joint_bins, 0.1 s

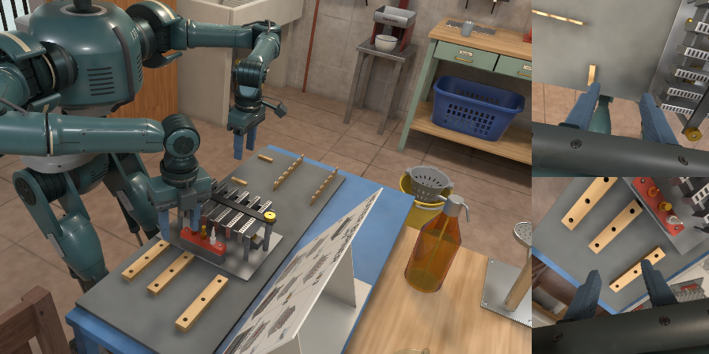R joints 103 46 -105 98 -82 83 80, 478 -222 169, 0 0 -100, 49 87 0, 50. L joints 92 36 -90 109 -88 91 -108, 422 118 168, 0 0 -100, 0 -100 0, 50. Torso joints 388. Base. Camera 901 -760 759, -35 75 -56, 87 48 10

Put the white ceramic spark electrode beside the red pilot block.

done
